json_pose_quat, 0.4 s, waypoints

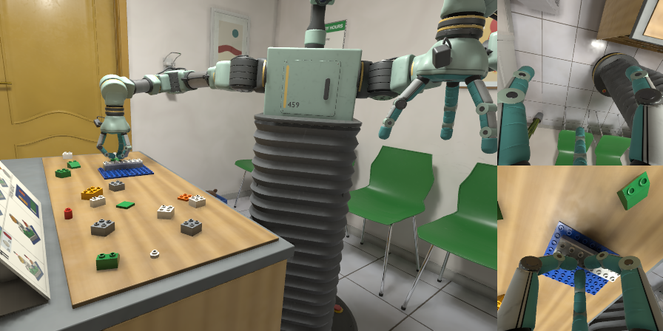R 139 -645 57, 0 0 -100, -74 67 0, 13, tips 0 -13 133, 13 8 135, -13 7 135. L 481 226 250, 0 0 -100, 0 -100 0, 142, tips 0 82 147, 71 -41 147, -71 -41 147. Base. Camera 1025 23 298, -95 -20 -23, -22 97 6
{"right": {"position": [0.139, -0.645, 0.057], "rotation": [0.000, 0.407, -0.913, 0.000], "gripper": 0.013, "thumb": [0.000, -0.013, 0.133], "index": [0.013, 0.008, 0.135], "middle": [-0.013, 0.007, 0.135]}, "left": {"position": [0.481, 0.226, 0.250], "rotation": [0.000, -1.000, 0.000, 0.001], "gripper": 0.142, "thumb": [0.000, 0.082, 0.147], "index": [0.071, -0.041, 0.147], "middle": [-0.071, -0.041, 0.147]}, "base": [0.000, 0.000, 0.000]}

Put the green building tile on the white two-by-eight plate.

{"right": {"position": [0.144, -0.641, 0.062], "rotation": [0.000, 0.407, -0.913, -0.001], "gripper": 0.011, "thumb": [0.000, -0.015, 0.133], "index": [0.013, 0.008, 0.133], "middle": [-0.013, 0.007, 0.133]}, "left": {"position": [0.482, 0.225, 0.250], "rotation": [0.000, -1.000, 0.000, 0.000]}, "base": [0.000, 0.000, 0.001]}
